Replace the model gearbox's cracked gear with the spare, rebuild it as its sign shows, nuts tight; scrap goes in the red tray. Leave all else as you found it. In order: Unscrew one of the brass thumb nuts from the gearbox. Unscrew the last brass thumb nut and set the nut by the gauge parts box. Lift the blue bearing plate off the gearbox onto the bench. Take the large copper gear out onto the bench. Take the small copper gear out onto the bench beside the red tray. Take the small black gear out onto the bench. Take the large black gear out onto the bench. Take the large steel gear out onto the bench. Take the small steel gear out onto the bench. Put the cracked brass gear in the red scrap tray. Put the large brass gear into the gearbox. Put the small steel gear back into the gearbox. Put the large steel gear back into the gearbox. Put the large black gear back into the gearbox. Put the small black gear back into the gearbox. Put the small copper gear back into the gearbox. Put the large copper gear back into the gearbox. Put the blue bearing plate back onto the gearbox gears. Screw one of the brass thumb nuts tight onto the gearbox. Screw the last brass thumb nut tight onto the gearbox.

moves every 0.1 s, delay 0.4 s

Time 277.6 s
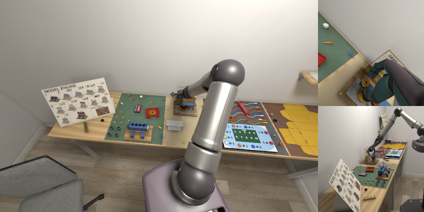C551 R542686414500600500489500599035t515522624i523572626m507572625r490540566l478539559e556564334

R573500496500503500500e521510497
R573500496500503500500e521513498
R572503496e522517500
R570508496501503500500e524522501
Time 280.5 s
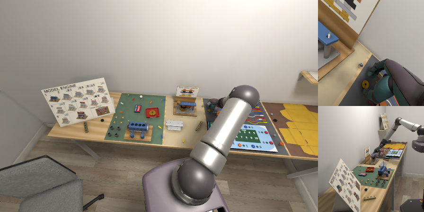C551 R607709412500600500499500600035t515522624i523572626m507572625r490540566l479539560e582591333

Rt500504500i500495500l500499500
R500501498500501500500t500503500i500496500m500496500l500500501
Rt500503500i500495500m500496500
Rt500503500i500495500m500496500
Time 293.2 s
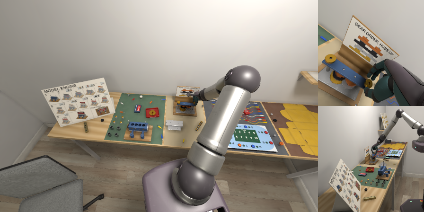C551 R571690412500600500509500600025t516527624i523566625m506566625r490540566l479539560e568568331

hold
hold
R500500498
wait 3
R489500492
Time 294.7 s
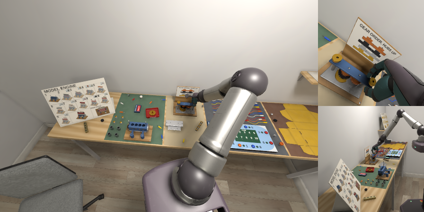C551 R569690409500600500509500600027t515528624i523566625m506572626r490540566l479539560e572568328

R476498510i500498500m500503501
R470498504i500501500
R468498507i500501500
R470499494t507503500
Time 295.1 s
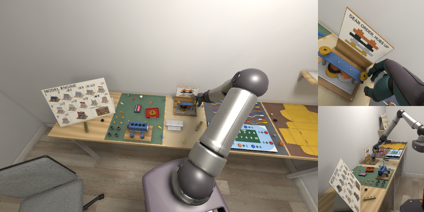C551 R577691411500600500509500600023t515527624i524567626m507563624r490540566l479539560e571570330

R476499475t509509500e533498478
R499498473t506510499e540498474
R520496484t500502500e524499484
R534498490
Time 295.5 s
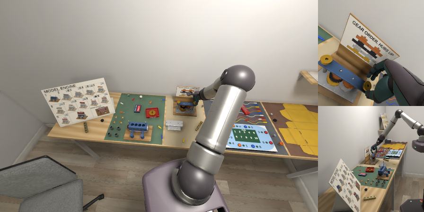C551 R571691415500600500509500600032t508520625i524566625m507566625r490540566l479539560e564569334

R540500490m499495498
R531501505t499499500m498492498
R519501525m499493498
R495499525i499492499m500499500
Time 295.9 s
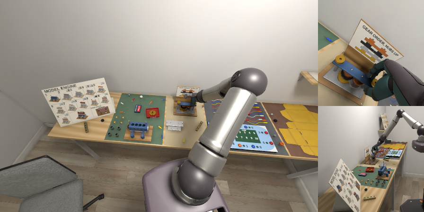C551 R567690409500600500509500600025t517529624i524566625m507571627r490540566l479539560e573569328

R478498511i500498500
R469498504
R467498508i500501500m500501500
R469499496t506502500
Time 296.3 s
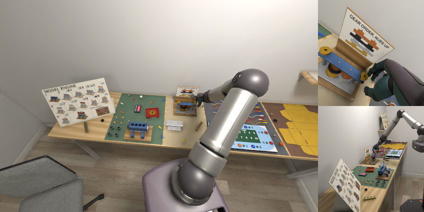C551 R577691411500600500509500600024t515528625i524568626m506565625r490540566l479539560e571570329

R475499475t509508499
R497498472t507511498
R519496483t501503500
R533497491t499500500
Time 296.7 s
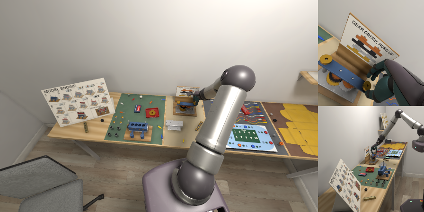C551 R571691415500600500509500600031t508520625i524566626m506566625r490540566l479539560e564569334

R540500489
R532501503t499499500m499492498
R520501524i499495499m500493498
R498500526i498491498m500499499
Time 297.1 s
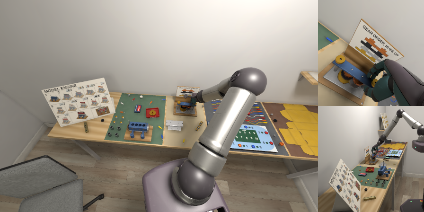C551 R567691409500600500509500600025t517529624i524567626m507571626r490540566l479539560e572569328

R479498512i499497499m500501500
R470498504i500499500
R467498508i500501500
R469499497
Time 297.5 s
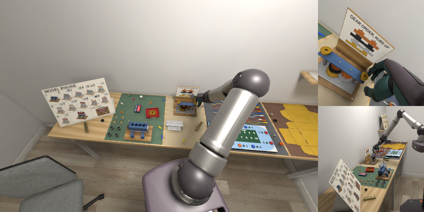C551 R577691410500600500509500600024t516527624i524568626m506565625r490540566l479539560e572570329

R474499476t508508500
R495498472t507511499
R518497483t501503500
R533497491t499500500
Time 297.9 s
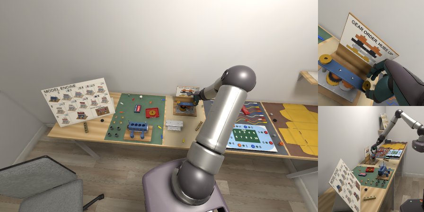C551 R571691415500600500509500600030t508521625i524566625m506566625r490540566l479539560e564569333

R540500489
R533501502t499499500m499493499
R520501524m500494499
R495500529i499491499m500499500
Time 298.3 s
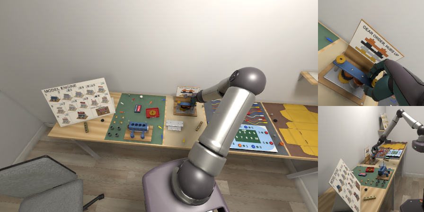C551 R567690409500600500509500600025t517529624i523566625m507570626r490540566l479539560e572568328

R475498517i500497500
R474498497i500500501m500501500
R485497485i500501500
R493498486t508503500
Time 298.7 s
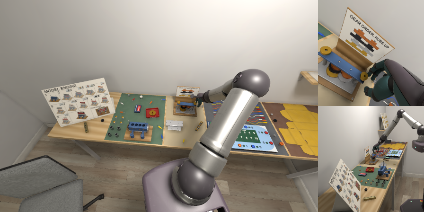C551 R577691410500600500509500600024t515528625i524568625m506566625r490540566l479539560e572570329

Rt508504500
hold
Rt500501500
Rt498499500
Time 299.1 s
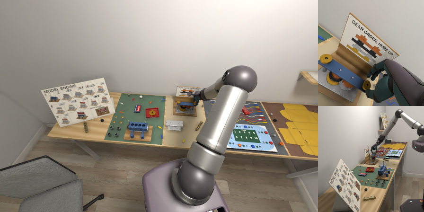C551 R572691413500600500509500600027t510524625i524566626m506566625r490540566l479539560e567569331

Rt498499500
R496499496
R485500490
R483500488e512500492
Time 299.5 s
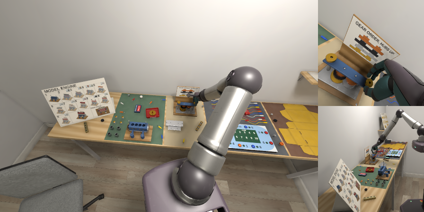C551 R572691411500600500509500600023t517528625i524566625m506566625r490540566l479539560e569569330

R495500493e508501495
R513500495
R529501490m500493498
R534501493m499491498
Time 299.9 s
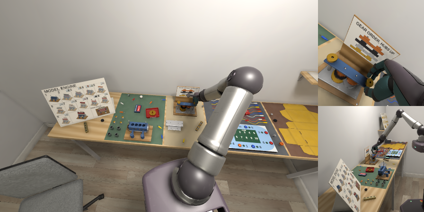C551 R570691410500600500509500600025t515527625i524566625m506567626r490540566l479539560e570568329

R526502513m499491497
R509501527i498491499m500497499
R487499520m500502501
R473498505i500499500
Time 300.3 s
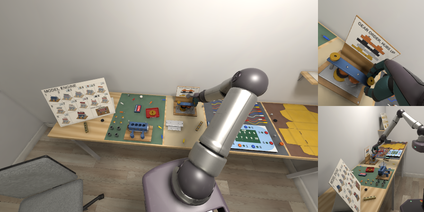C551 R572690409500600500509500600028t515527625i524569626m507572627r490540566l479539560e573569327

R470498500i500501500
R475497501t504502500
R489498496t508503500
R502499490500492500500t510504500i500503500m500504500
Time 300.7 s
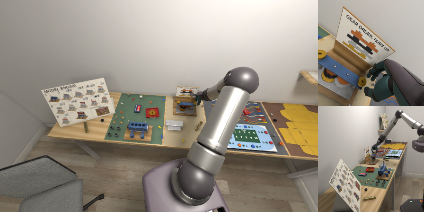C551 R576691414500600500509500600023t515527625i523565625m506564625r490540566l479539560e567570332

R510499489500472500500t506504499
R508499491500451500500e530515491
R504499495501437501500t499500500e524524500
R501500497500430501500t497499500e518533508
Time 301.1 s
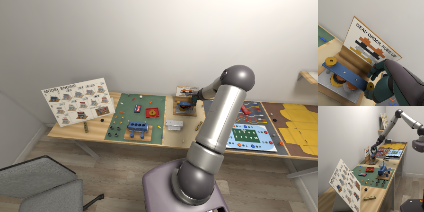C551 R569691414500600500509500600030t513522625i524566625m506566626r490540566l479539560e565569333

R500500497500428500500
R501500497500428500500t498499500
R501500496500428500500
R501500496499437500500t499505500i500495500m500494500
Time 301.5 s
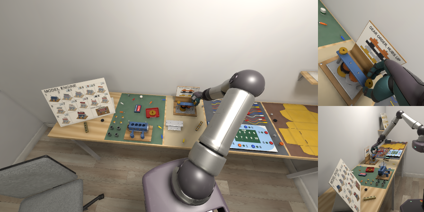C551 R571691412500600500467500595029t518526624i524569625m506570626r490540566l479539560e574573330

R500500497499457500500
Rt500505500i500495500m500494500
Rt500505500i500495500m500494500
Rt500499500i500495500m500494500
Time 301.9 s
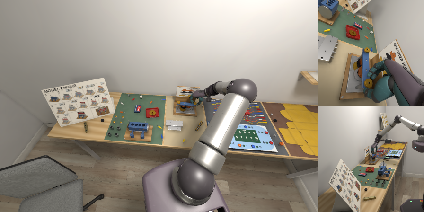C551 R571691412500600501410500543030t515524624i524569625m506570626r490540566l479539560e577587335

Ri500497500m500500499
R500500498500508500500t501511497i499497498m500496497l500500499
R500500498500529500500t502523493i499493497m500491496r500500497l501500497
R500499499500549500500t503531488i498488495m500486494e508457479
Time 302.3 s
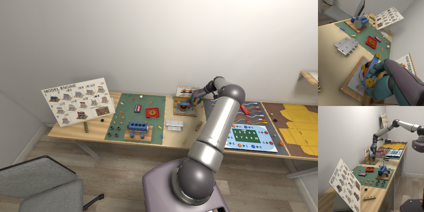C551 R572691411500600500400500507019t515529625i524563626m506563626r490540566l479539560e575596340

R499499499500563500500t503529489r500500497l501501497
R499499499500569500500t505527489m499486494r500500497l501500497
R500499499500572500500t509527489l500500498
R500499499500573500500t512528489r500500497l500500498
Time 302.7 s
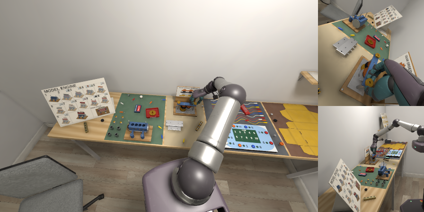C551 R572691411500600500401500515016t515530624i524561625m506562625r490540565l479539559e576594339

R500498498500573499500
R499498496500564499500t508517495i498493498m500494497
R498497496500544499500t503502500i499498500m500501501r500500501l500500501
Rt502496501i500501500m500504501
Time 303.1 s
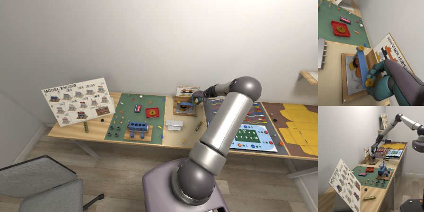C551 R571691412500600500436500577013t509532623i524560624m507560625r490540561l479539555e577579332

Rt502493501i500502500m500506501
Ri500502499
Rt501497500
Rm500501499
